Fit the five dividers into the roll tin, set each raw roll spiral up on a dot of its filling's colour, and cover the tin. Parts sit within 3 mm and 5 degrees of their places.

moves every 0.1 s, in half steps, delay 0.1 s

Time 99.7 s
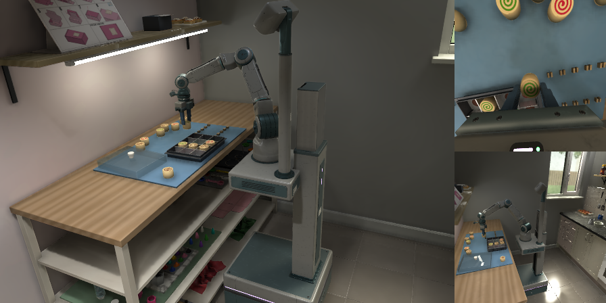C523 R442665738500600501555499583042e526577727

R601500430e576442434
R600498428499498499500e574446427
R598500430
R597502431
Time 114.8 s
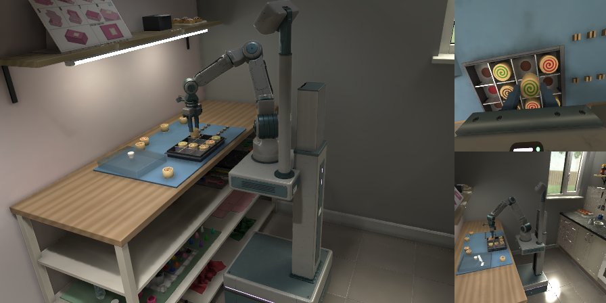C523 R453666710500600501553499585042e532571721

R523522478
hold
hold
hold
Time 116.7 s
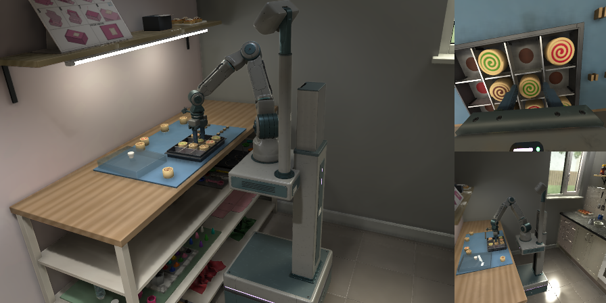C523 R455680707500600500552500585053e528573723

R494458503500502500507
R470442509500504500500
R439444516500506500500
R409464523500506500500
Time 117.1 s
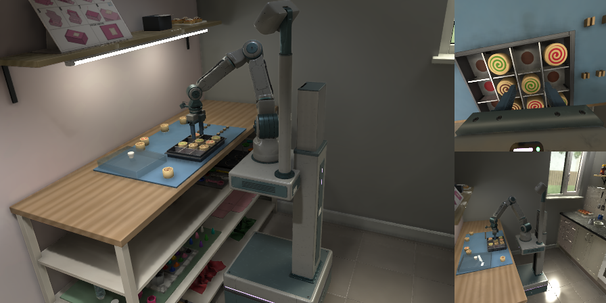C523 R450670709499600500554501584060e528572722

R396488526500506500500
R389500528500506500500
R387502529500506500500
R387500529500506500500
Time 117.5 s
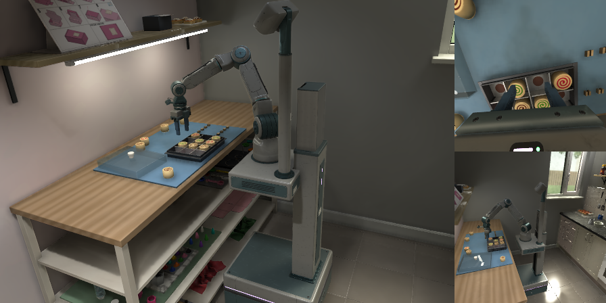C523 R428668714500600499558501582060e510581726

R387502532500506500500
R387502532501506501500
R389500530501506501500
R387500529501506501500
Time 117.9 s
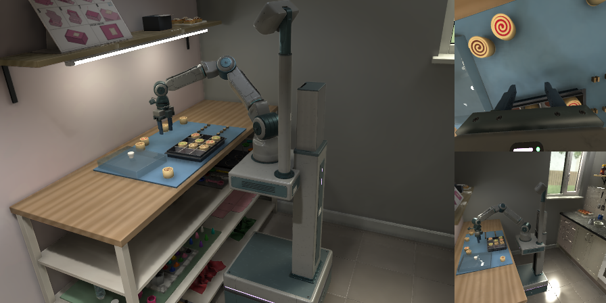C523 R406668720500600499561501579060e492593727

R392500528501506501500
R419502521
R450502514501502501500
R470500512
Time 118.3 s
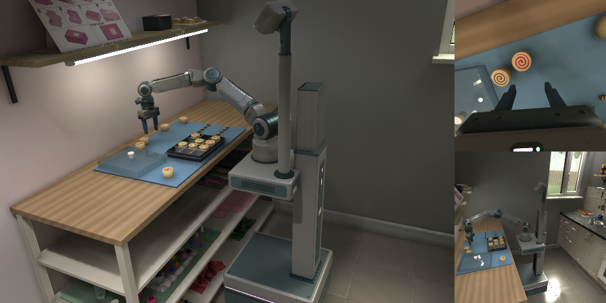C523 R390668724500600499563500578060e478603723

R470500509501502501500
R467500506e472540493
R467500500501498501500e467570509
R472502505500500500500e467600517
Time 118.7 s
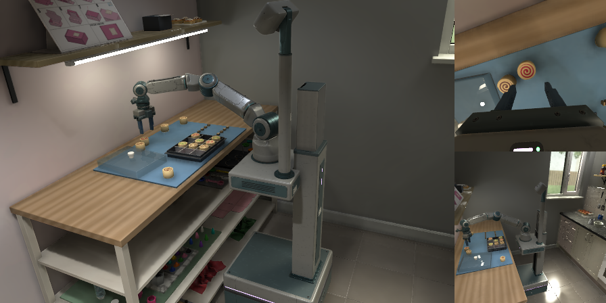C523 R383668726500600500563500578060e471613721

R481508512500504500500e471608519
R493508512e485576514
hold
R501498501
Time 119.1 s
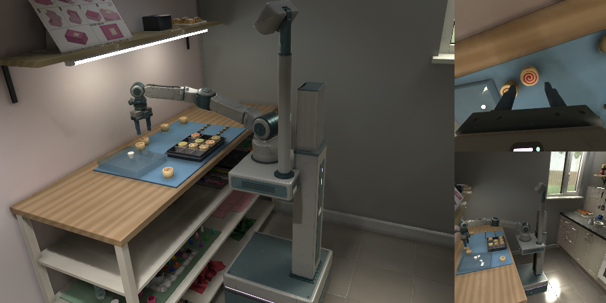C523 R381670727500600500565500576060e467628724

hold
hold
hold
R492506500507502507500e511492509
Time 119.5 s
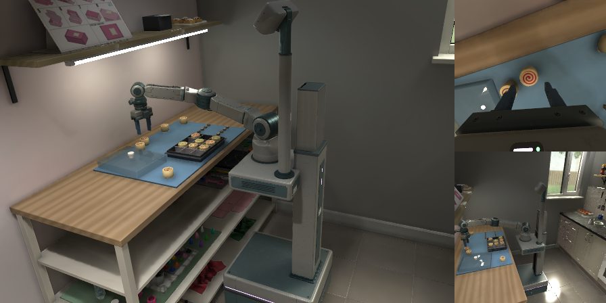C523 R381670727500600500565500576060e467628724

R486514502511502514500
R490512501509502513500e518488519
R496504501
hold
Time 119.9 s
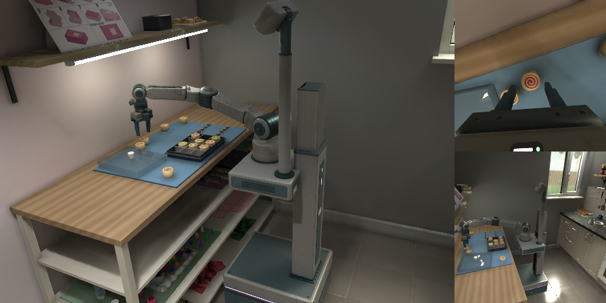C523 R379672728493600506566500575060e470627726

hold
hold
R501514501500498497500e500498497
R501530501e501498499
R501542501e504504504
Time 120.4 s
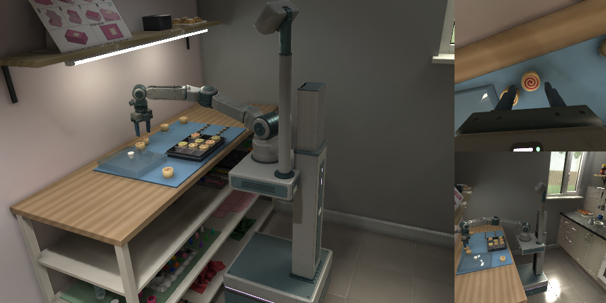C523 R379674728494600506565500576060e470626726

R501542501500500500497e504506507
R501530501e503504506
R500518500
R501506499500500500497
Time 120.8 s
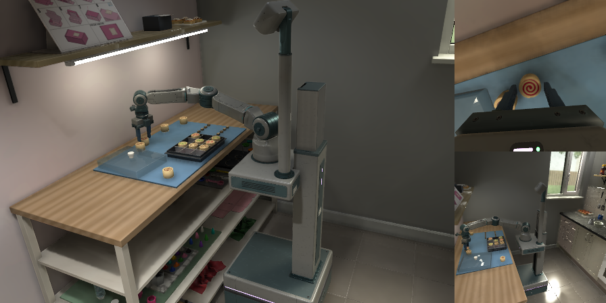C523 R379680728494600506565500576057e470626727

hold
R500498500500500500497
hold
R500500500500500500497
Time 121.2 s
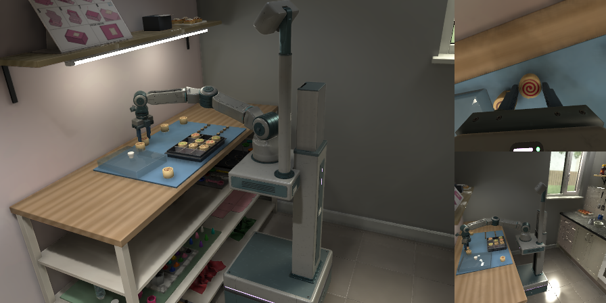C523 R379681728494600506565500576051e470627727

hold
R500500500500500500497
R500488500
R500468500500500500497
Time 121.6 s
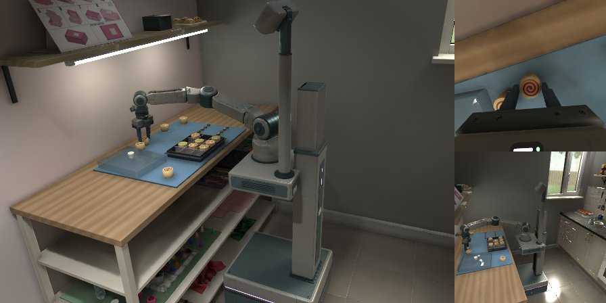C523 R379681728494600506565500576047e470627727

R512442492500498500500
R529422478500496500497
R552428459500496500497
R575456443500496500497
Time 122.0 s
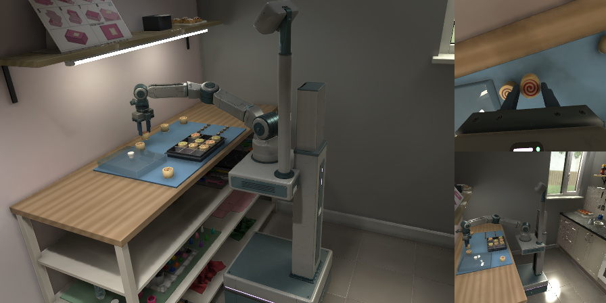C523 R383669725494600506564500577044e472621727

R589484431500494500497
R594496428499494499500e567472542
R596498427499494499500
R594500428499494499500
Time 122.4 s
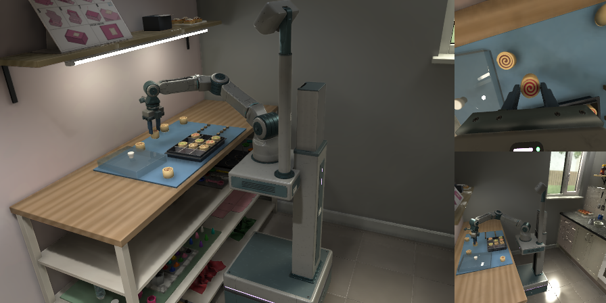C523 R402665710493600506560499580042e488611737

R596500427499494499500
R594500425499494499500e549476517
R594500425499494499500e543480514
R593498427e539480510
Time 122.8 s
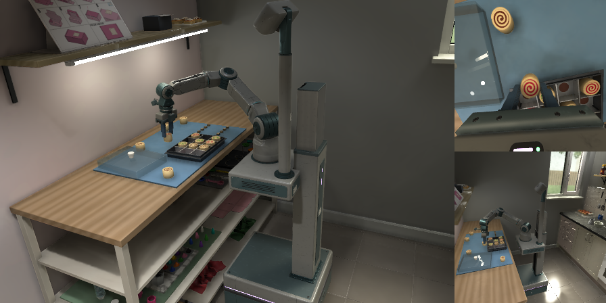C523 R421665695493600506557499582042e498606740

R594500428499496499500e535476505
R591502431499494499500e531476501
R574510441e521484502
R549520459497496500500e508498503
